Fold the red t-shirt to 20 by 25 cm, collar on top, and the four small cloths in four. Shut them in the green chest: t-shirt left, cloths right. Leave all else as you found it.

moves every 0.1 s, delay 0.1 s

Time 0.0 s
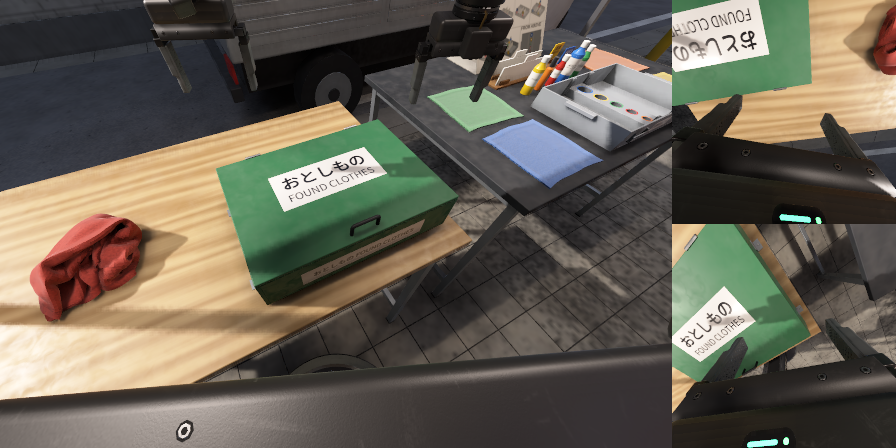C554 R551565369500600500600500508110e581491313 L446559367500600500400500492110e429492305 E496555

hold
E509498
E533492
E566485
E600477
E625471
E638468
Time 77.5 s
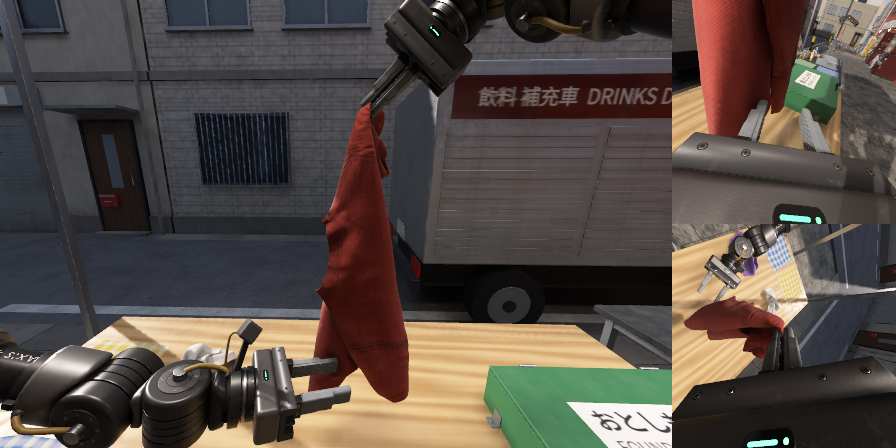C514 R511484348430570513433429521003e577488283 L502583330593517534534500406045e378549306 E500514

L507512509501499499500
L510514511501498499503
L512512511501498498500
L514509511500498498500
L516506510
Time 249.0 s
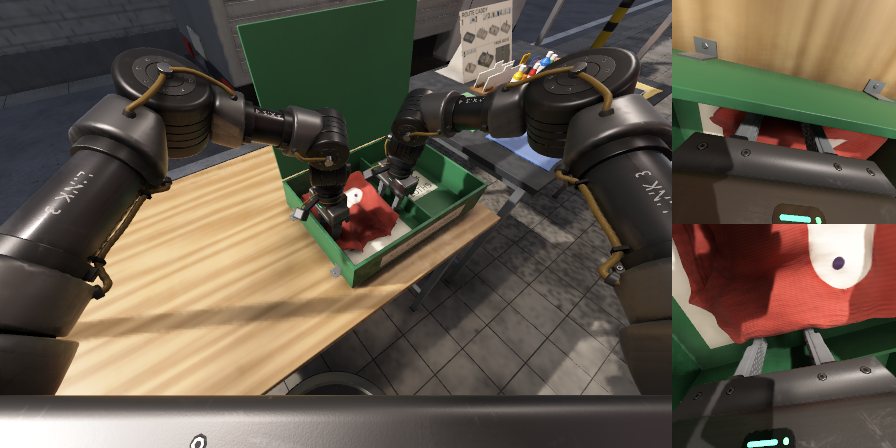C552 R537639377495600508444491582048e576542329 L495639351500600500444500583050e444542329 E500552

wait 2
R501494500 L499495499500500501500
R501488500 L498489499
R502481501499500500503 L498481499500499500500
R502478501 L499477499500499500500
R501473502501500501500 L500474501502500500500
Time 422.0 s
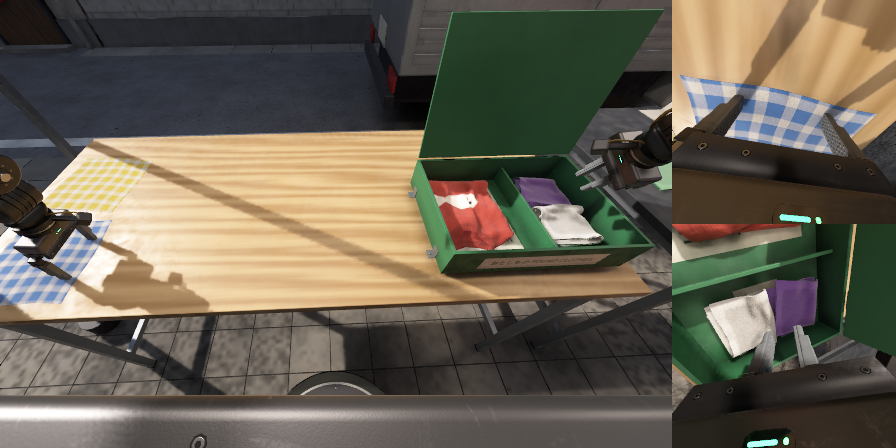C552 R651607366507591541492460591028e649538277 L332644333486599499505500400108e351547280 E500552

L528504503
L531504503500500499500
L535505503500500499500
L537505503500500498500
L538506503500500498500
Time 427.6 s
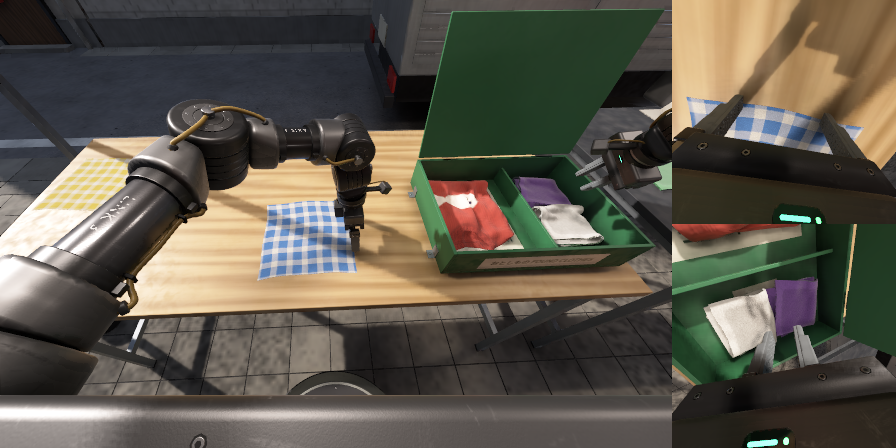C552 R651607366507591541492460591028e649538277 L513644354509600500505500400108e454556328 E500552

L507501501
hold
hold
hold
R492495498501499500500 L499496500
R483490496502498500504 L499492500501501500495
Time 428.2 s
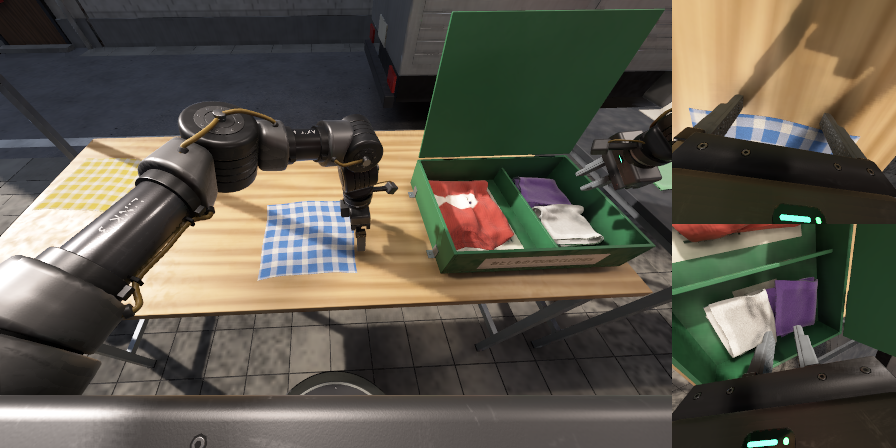C552 R651607366507591541492460591028e649538277 L515644354509600501505500400108e458556327 E500552

R473484493503497500500 L498487499501502500500
R465482491503496501507 L497484498502502500496
R459484490503495501500 L496483498502502500500e492484503
R456487490504495501500 L495484497502502500494e493479501
R454492489502495502500 L491485497502504501500
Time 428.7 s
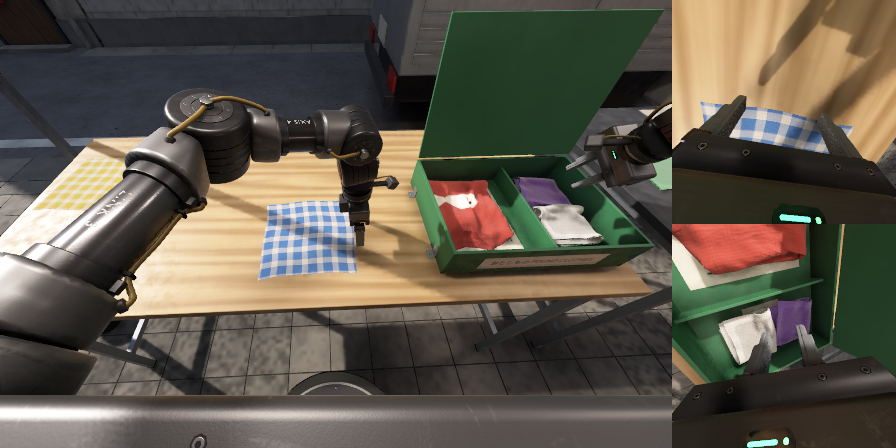C552 R637600362504589545487456589035e651537273 L515638354509600503502503400100e455551328 E500552

R453495489501495502504 L488486495502505500494
R452499488499495502500 L483488492502506500500
R450499489499495502500e493492511 L478487491502506500494
R450499488499495502500e492489512 L474487489502506500500
R450498488500495502504 L473489487502506500494
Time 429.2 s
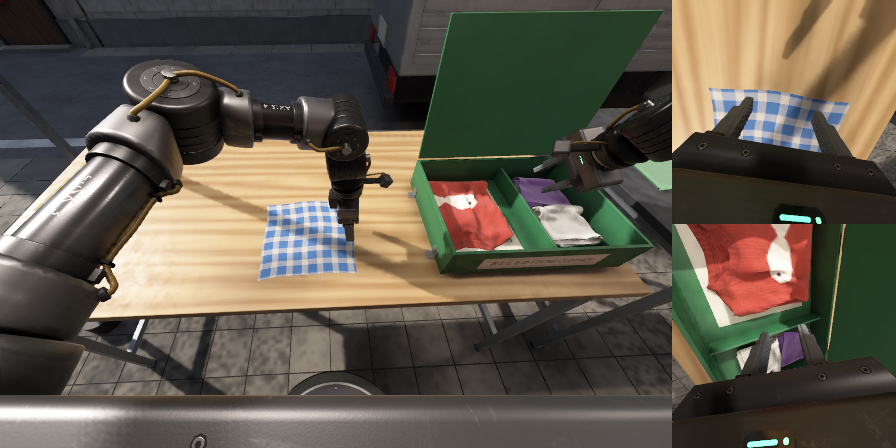C552 R613598356498588547481454587039e649535275 L507631350509599506494507400082e446544329 E500552

R451499487500495502500 L472490486502506500500
R451500487499495502500 L471492485501505500494
R451500487499495501500 L471494486501505500500
R451500488499495501500 L471497487502506500496
R452501487498495501500e478485526 L471499486501506501500
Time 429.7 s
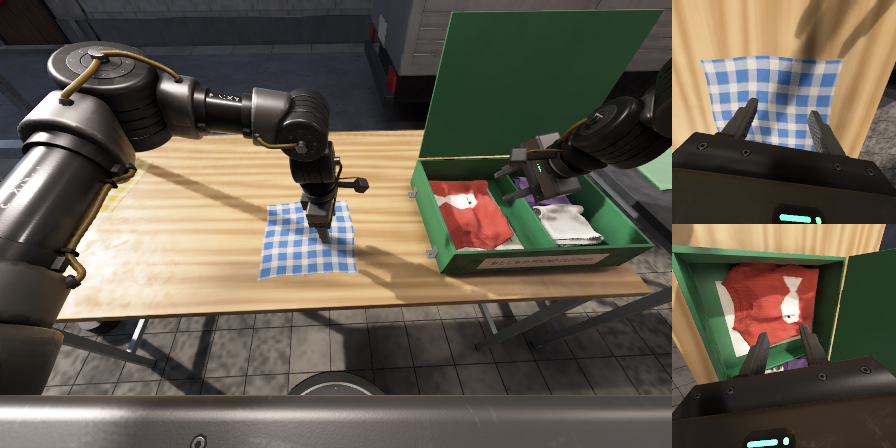C552 R589598350492588546475453585043e643529284 L493626344510599509484510402070e429539329 E500552

R453503486496495501500e474484528 L472500485500506501496
R453507486495494500500e469486531 L471501484500506501500
R453510486494494500500e466490532 L470502484500506501496
R452512486494494500500e465492532 L469503483499506501500
R452514485494494500500 L469503483499506501496
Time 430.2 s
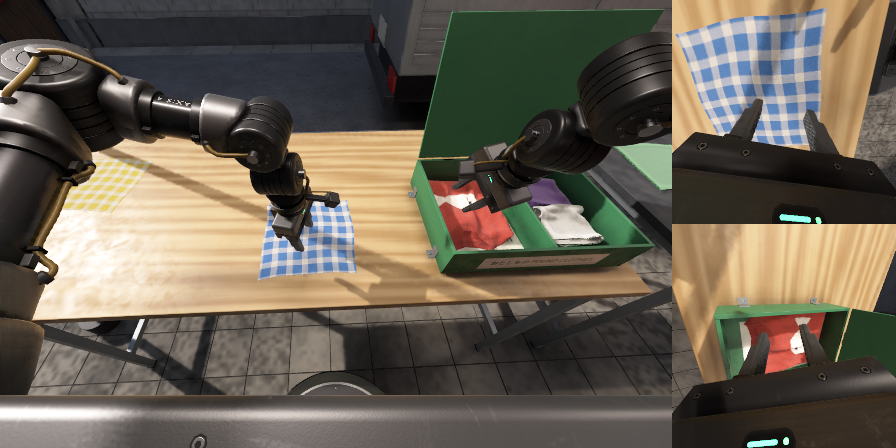C552 R565600343488591539468459585043e629522299 L479626336510599509473512404058e414538327 E500552

R453517485495494500500 L470503483500506501500
R455518485495494500500 L472503483500506501496
R457519485495495500500 L476503484500506501500
R458519485494495499500 L479504486500505501500
R458521485492495499500e456507524 L482504486498505500500
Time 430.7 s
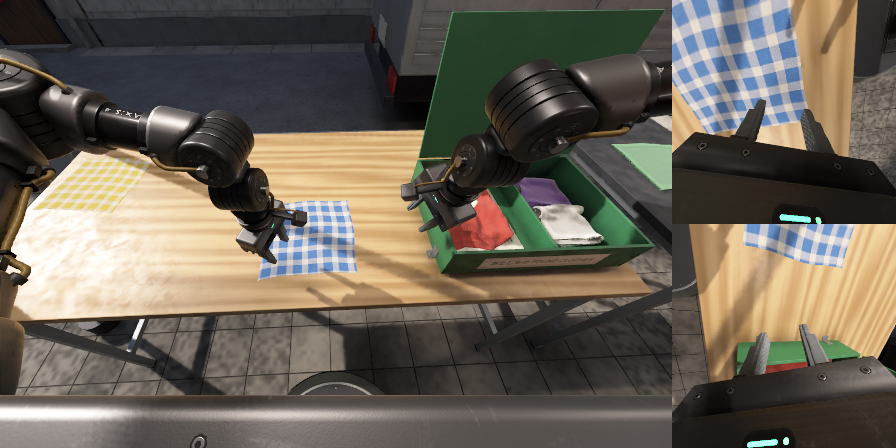C552 R541608335485594529459467585043e609523315 L464628327510599508463511408050e401539323 E500552

R458523484490494499500e456510521 L484505486496504499496
R459527483489494499500 L486506486495503498500
R460530484489495498500 L487508487494503498500
R465533485489495498500 L490509490494503498500
R470535487490495499500 L492511493495503498500
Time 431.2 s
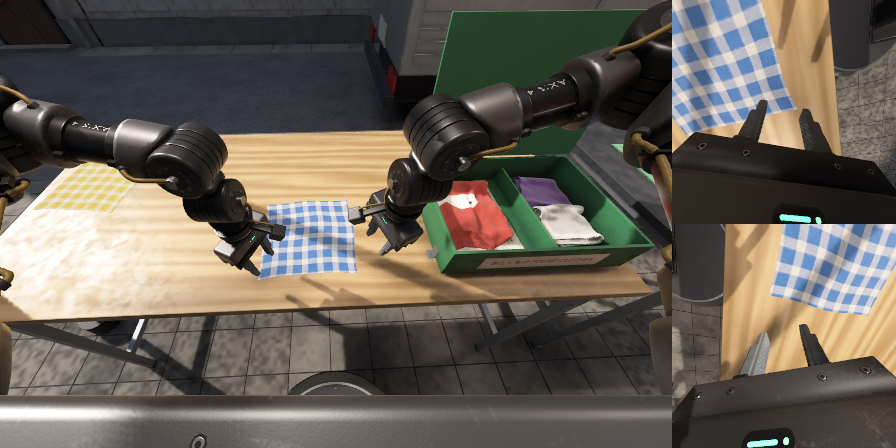C552 R520621327486598512450483585043e586530326 L456631320512599502457507410046e391542319 E500552

R479536491491496499500 L496514495497502499500e494509498
R487533494493498500500 L499516498
R493527497495500500500 L501517499499501500500
R497520498497500500500 L501515500
R499510499498500500500 L500508500
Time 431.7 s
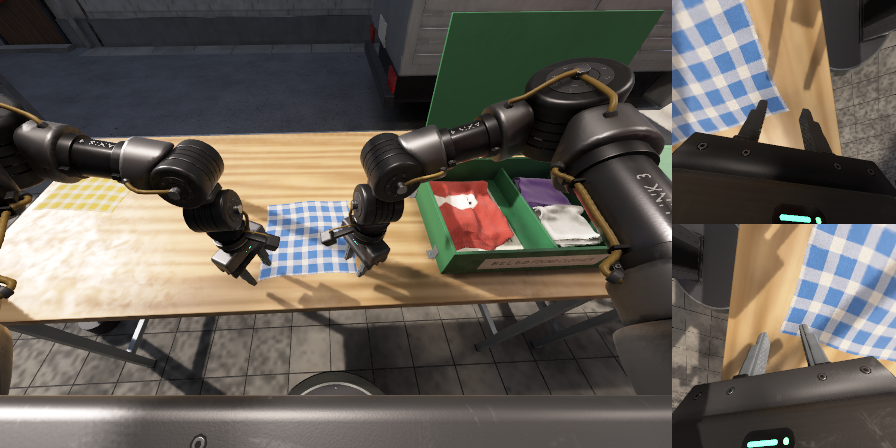C552 R510638323487599496446496584043e574545330 L454638318514599496454503411046e388548318 E500552

hold
hold
hold
hold
R500502501 L500502501
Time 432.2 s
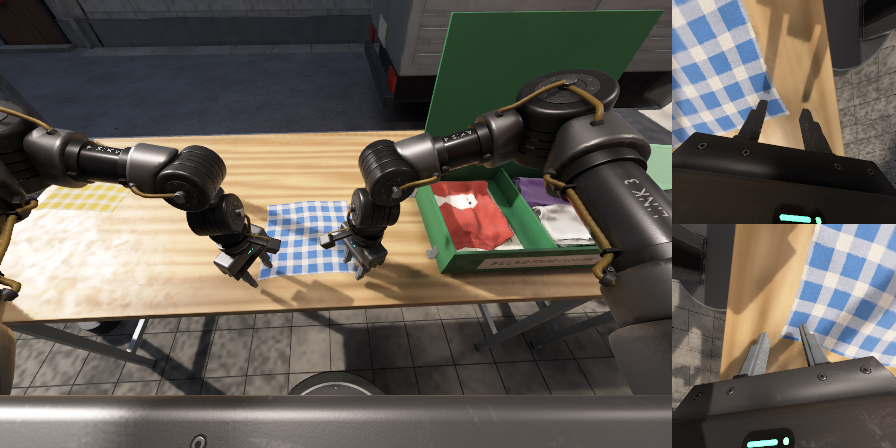C552 R510641323487599494446498584043e574547330 L454640318514599496454503411046e388550318 E500552

R501505502 L499506501
R501507502 L498508501
R502508502 L498509501
R502508502 L498509501
R502508501 L498509501
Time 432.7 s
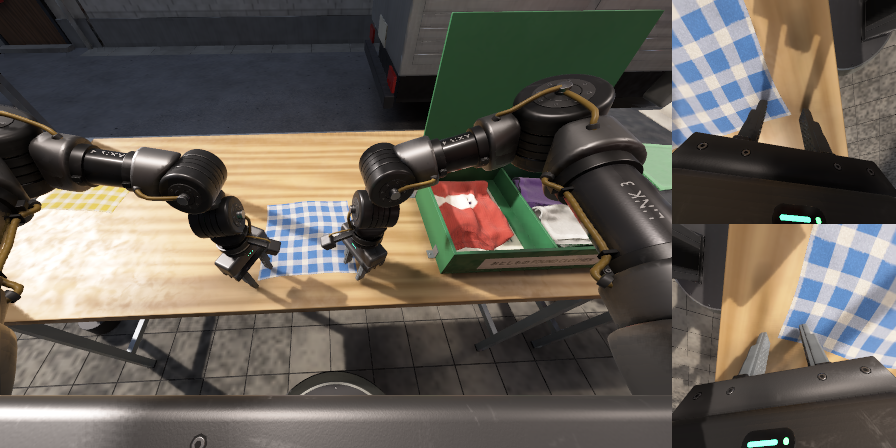C552 R510643324487599495446498584043e574549330 L454643319514599496454502411046e388552318 E500552

R501506501 L499507501
L499507501
L499505501
R501504501 L499504501
R501503501 L498503501
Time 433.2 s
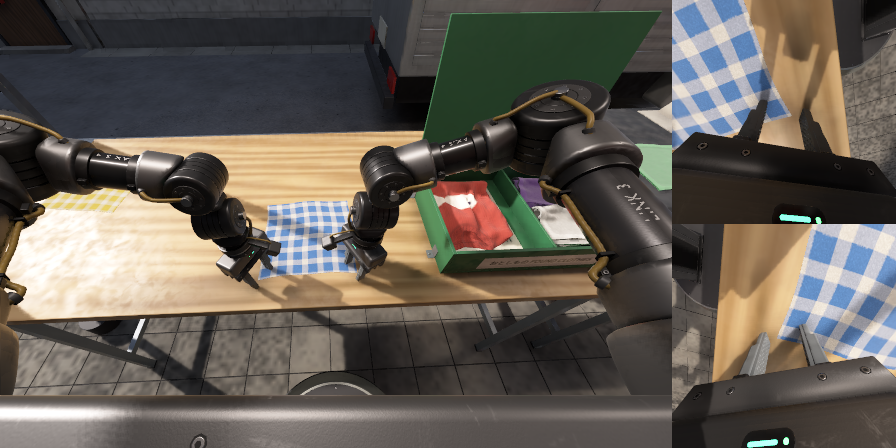C552 R510645325487599494446498584043e574550331 L453645320514599495454502411046e388553319 E500552

hold
R501502502501500500493 L499502502501500500489
R500502503 L500502504
R499502504500500500484 L500502505500500500480
R498502506 L502502506
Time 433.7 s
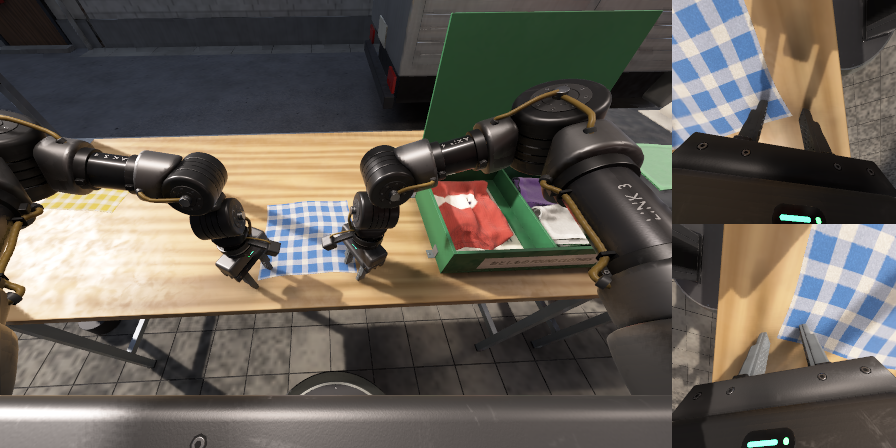C552 R511645324487599495446498584037e575550331 L453644320514599496454503411038e387553318 E500552

R498502504500500500490 L501502504500500500490
R498502504 L502503504
R499502503500500499492 L501502504500500501492
R498502504 L501502504
R499502504500500500495 L501503504500500501495
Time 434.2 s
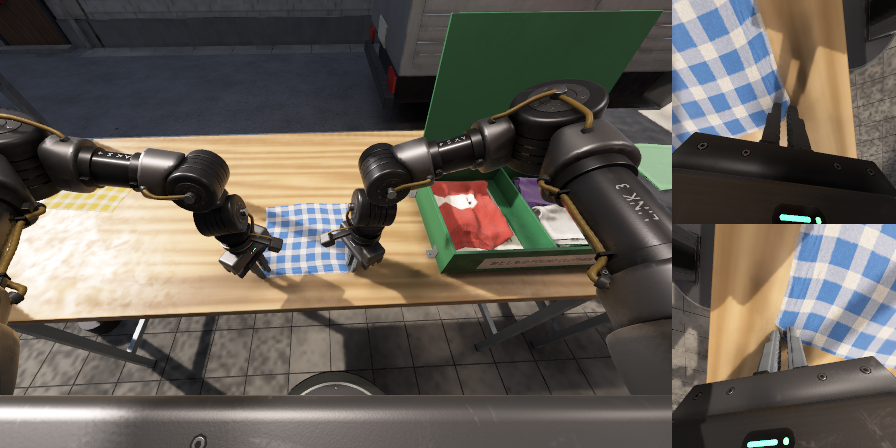C552 R509644326487599495446497584008e574550331 L454644322514599496454503411008e389553319 E500552

R498502505500500500500 L501503504
L501502504
hold
hold
hold
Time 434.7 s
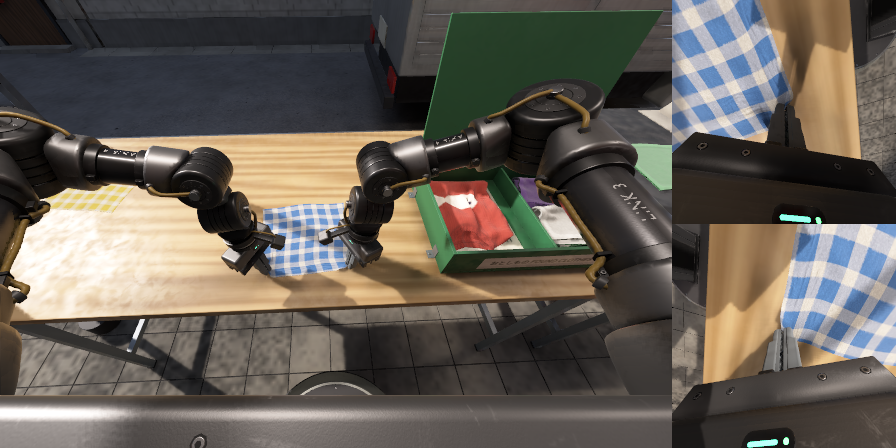C552 R508644328487599495446497584002e573550331 L455644323514599496454503411002e390553319 E500552

R500498503500501500500 L499499502500499500500
R500494505500502500500 L499494504500498500500
R499488508500503499500 L499488507500497501500
R499483508501503499500 L499483508500497501500
R499480510501504499500 L499481510501496501500
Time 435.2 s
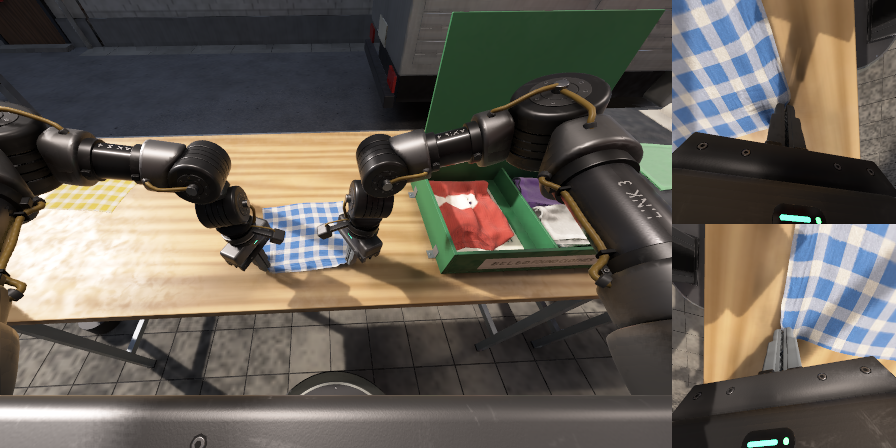C552 R508641329487599495448498585002e573548330 L455641325513599497456503410002e389551319 E500552

R499480512501506500500 L498480512501494501500
R498480515501508500500 L498480514501492500500
R498481517502509500500 L498480516501491500500
R498482518502509500500 L498482517502491500500
R498483518502510501500 L497484517502490500500
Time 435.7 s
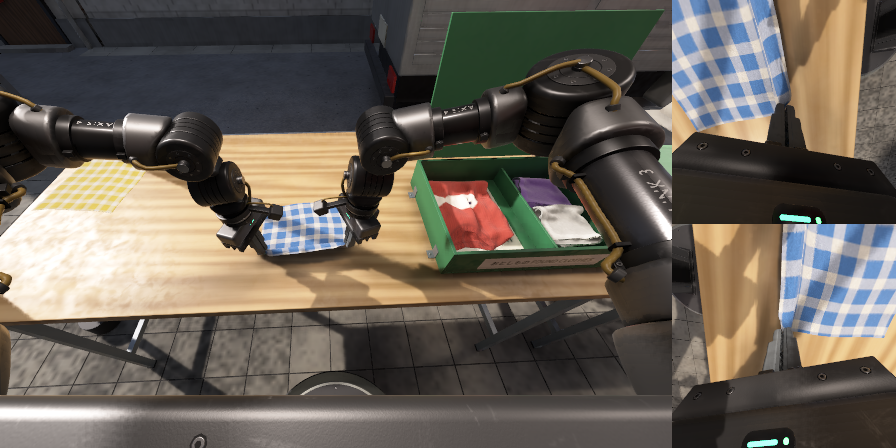C552 R507631337487599499459495591002e573541330 L454631332513599500468504405002e389544318 E500552

R498486520501511501500 L497486518502489500500
R498489521501513501500 L497488520501487499500
R497491523500515500500 L497491522500485499500
R497492524500516501500 L497493523500484499500
R497494524500516501500 L497495523500484500500
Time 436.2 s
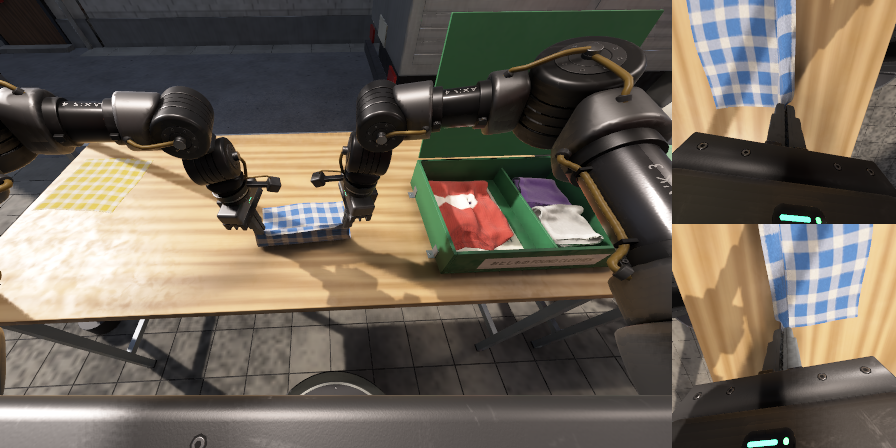C552 R506625347486599503480494598002e572538330 L453625342514599504489506401002e388541317 E500552

R498497524500516501500e492498500 L497497523500484500500
R498501523500515500500 L497501522500485500500
R498505523499514500500 L497505522499486499500
R497510522499513500500 L497509521499487499500
R497513521499513501500 L497512521499487499500
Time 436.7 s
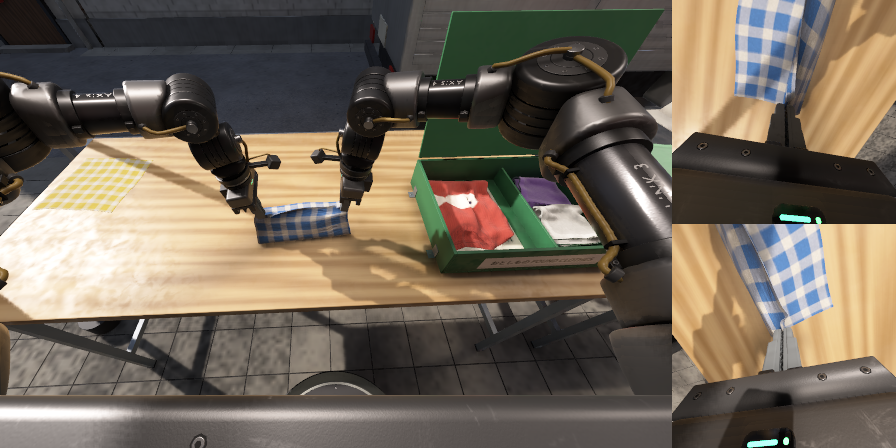C552 R504625359486599506506495600002e567538330 L451625354514599507516505401002e391541319 E500552

R498514520499513501500 L497514520499487500500e508508505
R498514519498513500500 L498515518498487500500e511508506
R498515518498513500500 L498515517498487500500e512508506
R497516517498512500500 L497516516498488500500
R498516515498511500500 L498516514498490500500
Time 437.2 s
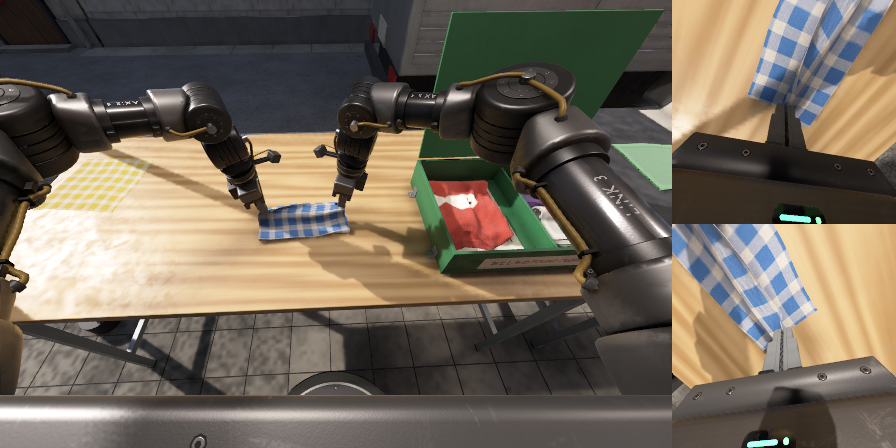C552 R503632369487599506529498596002e560545330 L450633363513599506538501408002e395546322 E500552

R499514512498509500500 L499514511498491500500
R499511508498507500500 L499511508498493500500
R500507506499505500500 L499508505499495500500
R500504503
L500502500500499500500
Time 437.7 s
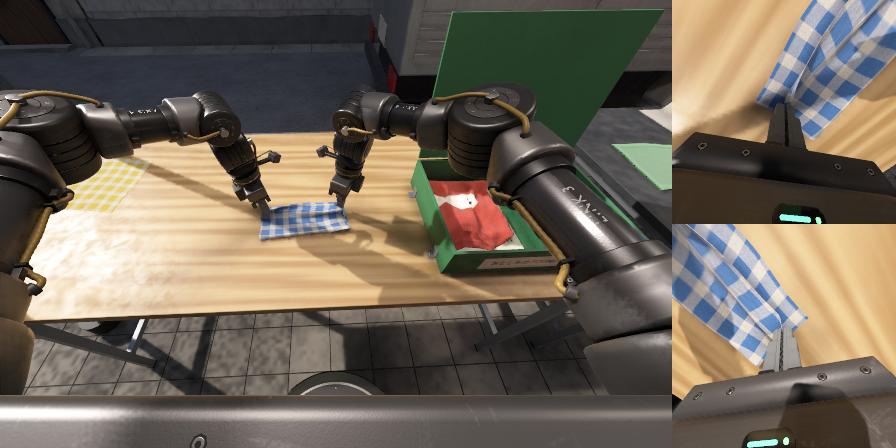C552 R502638374487599504541502591002e553551330 L449638368512599505549498413002e400550323 E500552

L500500500
hold
hold
R499503501499501500500 L500502501500498500500
R499506502499503500500 L501505502499497500500
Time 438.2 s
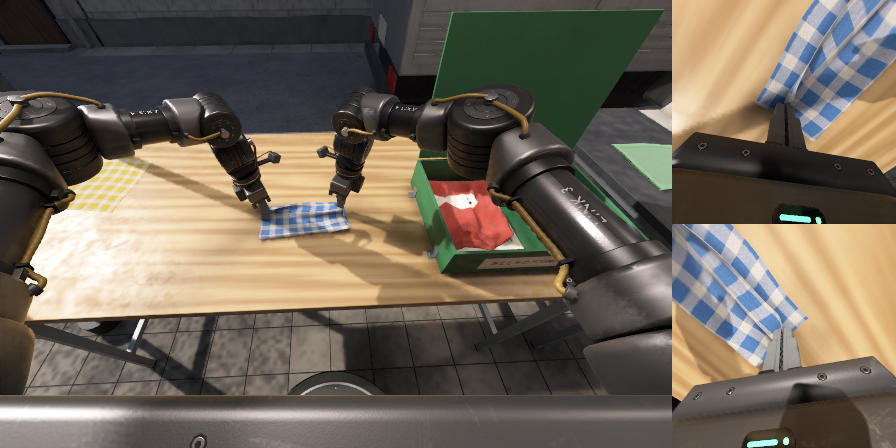C552 R502639374487599504541502591002e553552330 L449639368512599505550498413002e400551324 E500552

R499508502499504500500 L501508503499497500500
R499507502499504500500 L501507503499497501500
L501504502
R500502500 L500501500500499500500
hold
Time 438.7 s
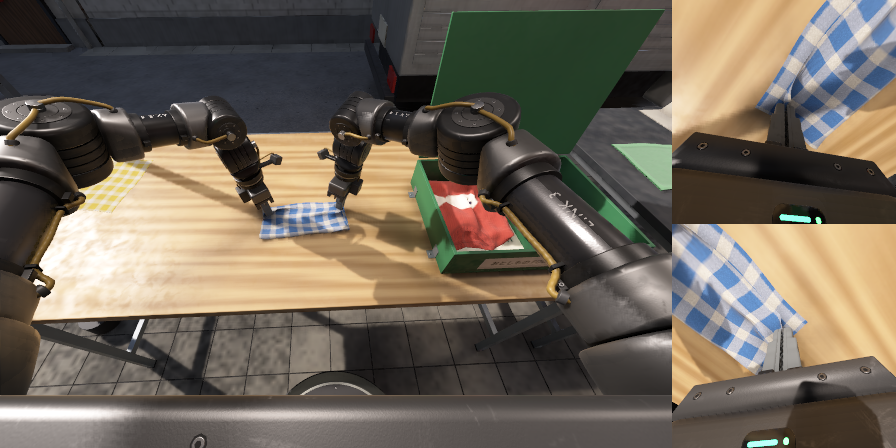C552 R502642375487599503546503589002e550554329 L449642369511599504554497416002e402553324 E500552

R500500500
hold
R500500500500500500514 L500500501500500500514
R501500502 L499500503
R502500504500500499518 L497500505500499500518
R504500508 L495500508
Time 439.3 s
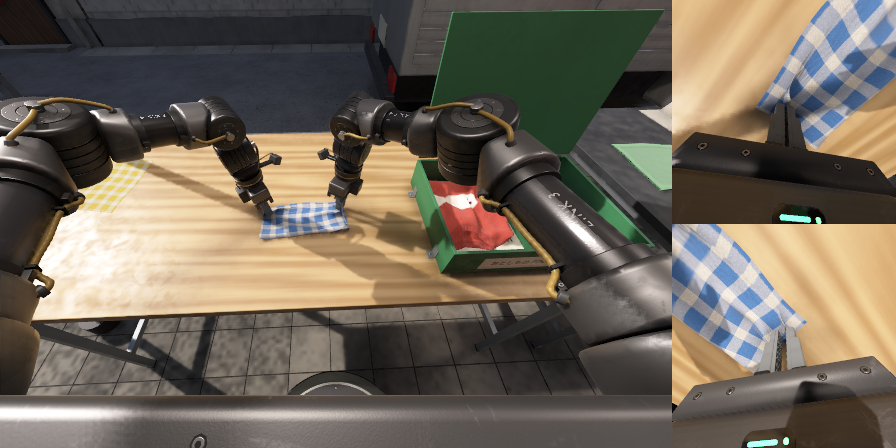C552 R502642376488599503546503589015e549554330 L449642370512599504554497416007e402553324 E500552

R505499511 L493500511500500500500
R506498513 L493499512
R506497513 L493497513
R506495512502500500500 L494494512501500500500
R505492510 L495492510502500500500
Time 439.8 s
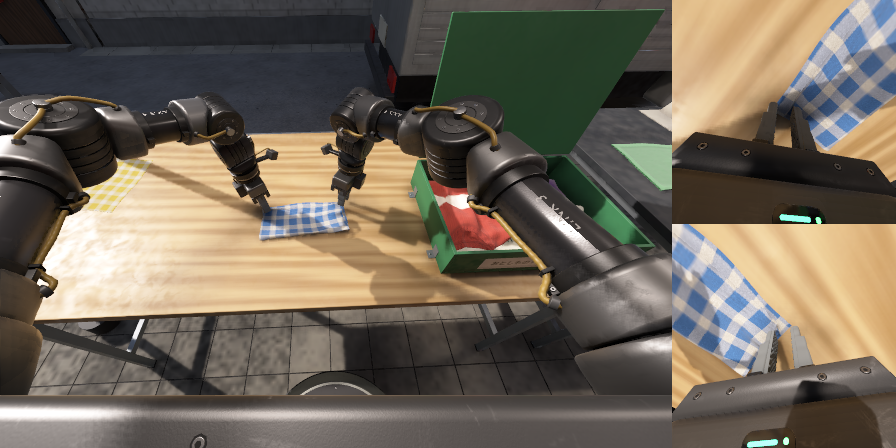C552 R505641381488599503546503589020e544555328 L446641375512599504554497416020e404552325 E500552

R505488508503500500500 L495488507503500501500
R503485505503500500500 L496486505503500501500
R503485503504500500500 L496485502504500500500
R501485501504500501500 L497485500505500500500
R502485499505500501500 L496485499505500500500
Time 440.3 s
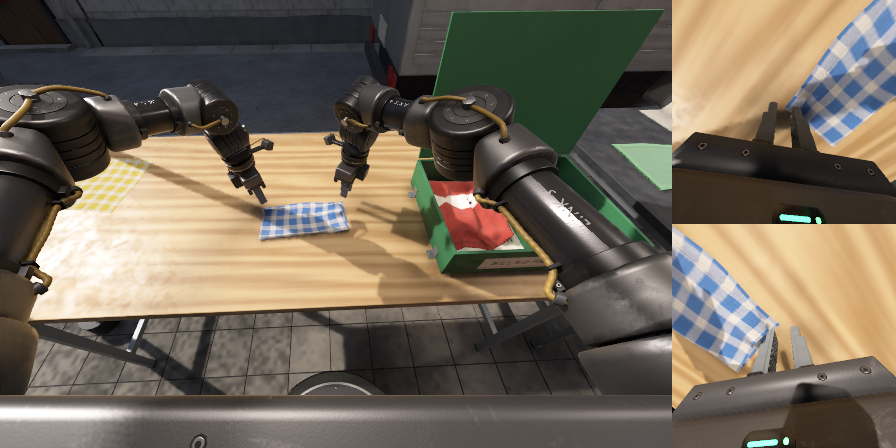C552 R506635385488599508546499589020e547551329 L444636378511599509554501416020e402549324 E500552

R501484499505500500500 L497485500504500500500
R501486498504500500500 L497486500504500500500
R500489498503500500500 L497488500503500500500
R501491498503500500500 L497491499502500500500
R500493499 L498494500502500500500
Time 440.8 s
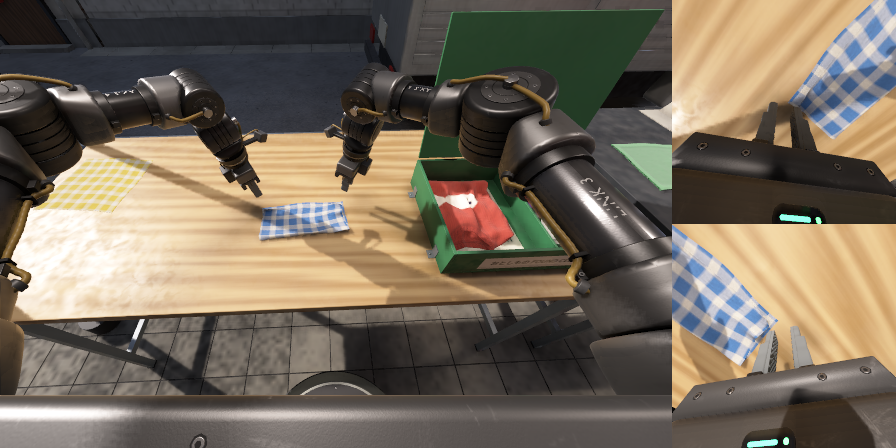C552 R507628384488598515546492588020e556546330 L442628378511598516554508416020e396545322 E500552

L500496500
hold
hold
R500500499500500500503 L500500500500500500503
R500500498500503501500 L498498499
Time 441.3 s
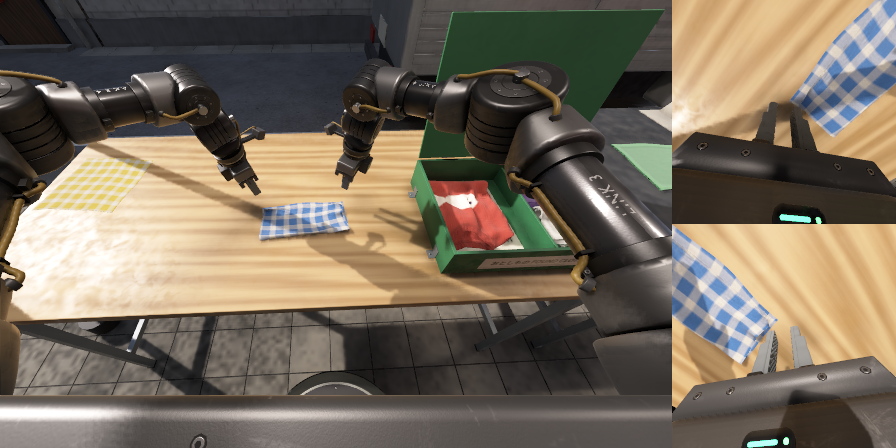C552 R507627384488598517546491588020e557545330 L442627378511598518554509416020e395544321 E500552

R500500497499506501506 L496496499501499501506
R500501495498510501500 L493494499
R500501493497513501505 L491492498502499501505
R499502492497515501500 L487491498503499501500
R499502491497516501504e500501500 L484491498503499501504
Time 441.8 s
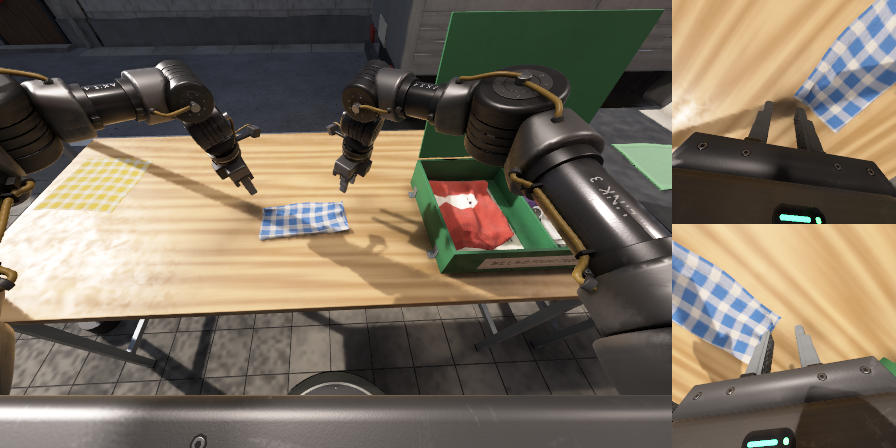C552 R507627382489598516559494580031e558546330 L438624378510597520555512417031e393543320 E500552

R498503491497516501500 L481491497502499501500
R499503491497517501505e500500500 L479491497502499501505
R499504491497517501500e499501500 L478491497503499501500
R499504491497516501500e500499500 L477492497503499501506
R498505490497517501500e499499500 L474491497502498503500
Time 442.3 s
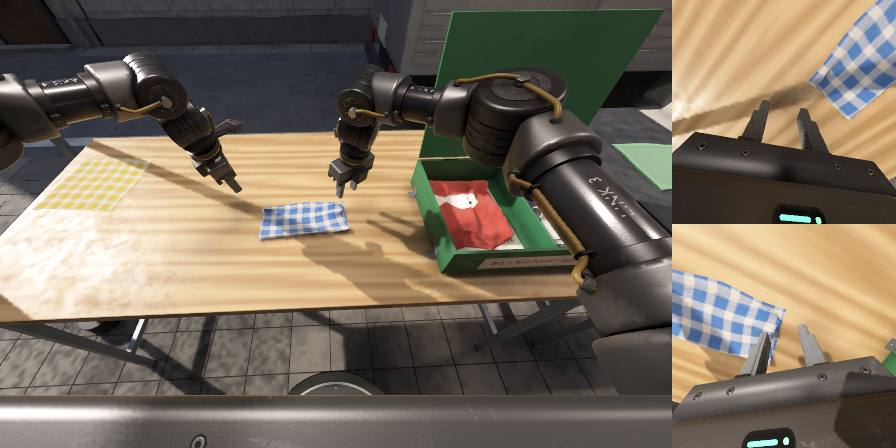C552 R506629377491599513580499560040e558546330 L428620376508596525556517419045e385540315 E500552

R497505489497517501504e496496499 L472491497500498505506
R497507489496517500500 L469490497500498506500e491490492
R498508489496516500500 L465491497499498506506
R497508489496516500500 L461490497500498507500
R497512489496516500500 L459495495499498507506e489490489
